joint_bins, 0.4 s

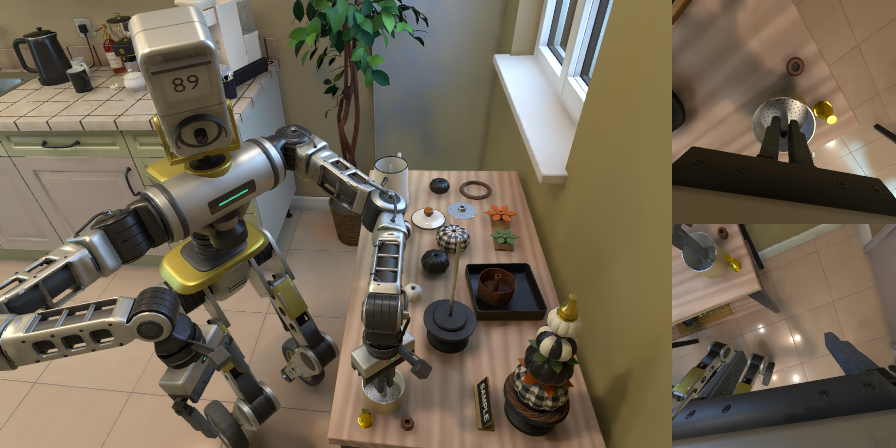R joints 111 72 -102 126 -87 77 -155, 395 -247 164, 26 15 -96, 49 -87 0, 108. L joints 77 4 -78 60 73 -93 41, 526 1 50, 0 0 -100, -23 -97 0, 12. Torso joints 319. Base. Camera 840 -356 831, -59 52 -62, 70 71 -8

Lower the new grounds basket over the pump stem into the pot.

128 128 128 128 128 128 128 251 144 139 135 149 141 109 153 0 128 128 128 128
